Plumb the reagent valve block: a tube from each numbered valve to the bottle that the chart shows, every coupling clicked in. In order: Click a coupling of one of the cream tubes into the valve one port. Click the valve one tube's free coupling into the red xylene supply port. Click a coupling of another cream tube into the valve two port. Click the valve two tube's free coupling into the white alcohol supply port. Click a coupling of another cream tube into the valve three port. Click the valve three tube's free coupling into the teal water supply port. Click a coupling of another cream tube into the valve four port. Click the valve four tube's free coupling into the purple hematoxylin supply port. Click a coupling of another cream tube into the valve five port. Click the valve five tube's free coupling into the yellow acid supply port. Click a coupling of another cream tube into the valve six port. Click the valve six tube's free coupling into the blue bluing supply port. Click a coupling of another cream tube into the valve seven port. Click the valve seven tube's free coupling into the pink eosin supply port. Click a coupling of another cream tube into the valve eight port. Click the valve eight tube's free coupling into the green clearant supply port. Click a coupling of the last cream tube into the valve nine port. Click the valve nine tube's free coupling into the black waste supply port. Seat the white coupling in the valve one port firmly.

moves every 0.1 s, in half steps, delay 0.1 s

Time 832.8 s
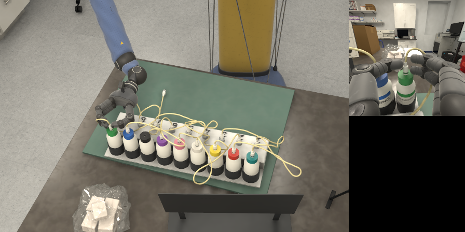C550 R410842522465503407407505536021t500477659i515520660m485521660e389763674

hold
Rt500501500
hold
R503496503
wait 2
R511492519t500498500i500502500m500502500
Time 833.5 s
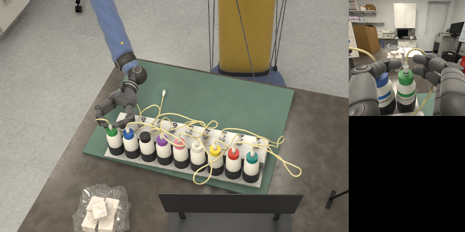C550 R410842522465503407407505536022t500477658i515522660m485522660e389763674

R519490538
R529486551e499472498
R537480560e510450487
R546472570506500499500e498446510
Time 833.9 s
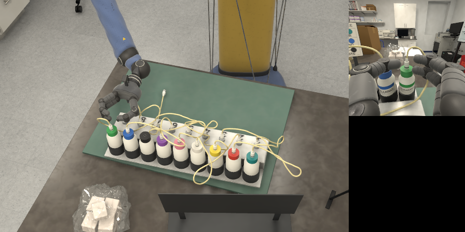C550 R415840532465503406407505535026t500475659i515523660m485524660e389756674

R548472575514498496500e473454542
R538474568519496498500e459472566
R528480555523496499500e447496584
R525482548526494500500e443514595
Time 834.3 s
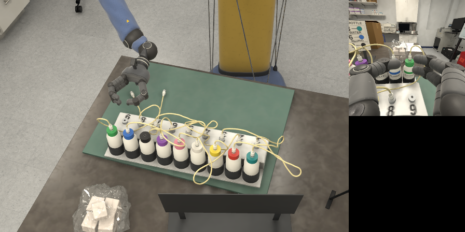C550 R423836545466514407406502534026t500475659i515524660m485524660e384749682

R524482544528492499500
R518486542530492500500
R516488541530492500500
R516488541530492500500
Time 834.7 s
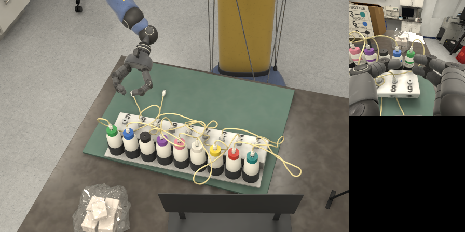C550 R427834555471532410404495529026t500475659i515524660m485524660e374749699

R514490546535492500500
R510492552539490500500
R508496560542490501500
R506500565546488502500e501478506
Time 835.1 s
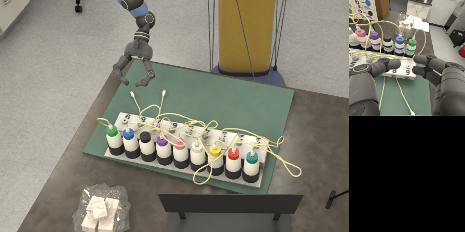C550 R429834566477553419403488520026t500475659i515524660m485524660e371745707

R501508567551486502500e503482501
R496516567554486503500e508474492
R492522562553486501500
R488530558555484500500
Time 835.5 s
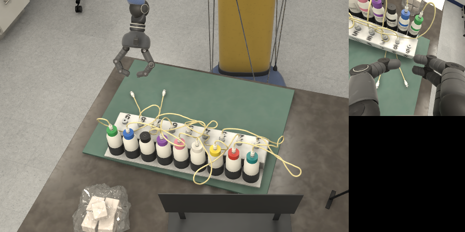C550 R429838581484578440402482503026t500475659i515524660m485524660e371740709

R486534552552484499500
R483540547550484496500
R483546540550482494500
R481550532547482493500
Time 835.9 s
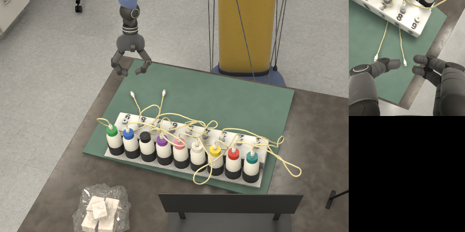C550 R425847593491595471402486485026t500475659i515524660m485524660e374737705

R481554526540484491500e526500445
R483558521532488493500
R487554515522492495500
R492546508
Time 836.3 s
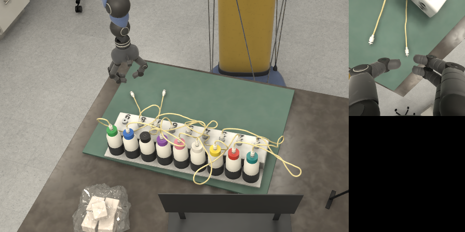C550 R421860598499600497404498472026t500475659i515524660m485524660e378737695

R498530505502498499500
R502510504
R502498504500500500500
R503496501
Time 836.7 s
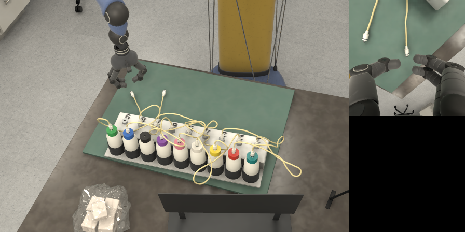C550 R420866599500600500405500470026t500475659i515524660m485524660e379740692

hold
hold
R505508491500496500500
R510520483500492500500
